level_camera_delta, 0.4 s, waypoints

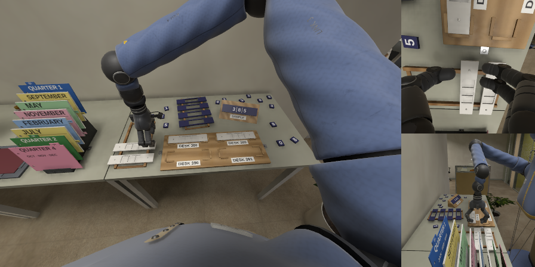R -248 531 419, 0 100 -1, 7 -1 -100, 47, tips 0 -35 159, 15 34 160, -15 34 160. Base. Head 1 50. Camera 606, 0 76 64, 100 0 0

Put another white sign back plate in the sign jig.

R398524487500500501501t500500500i500501500m500501500 B500500500
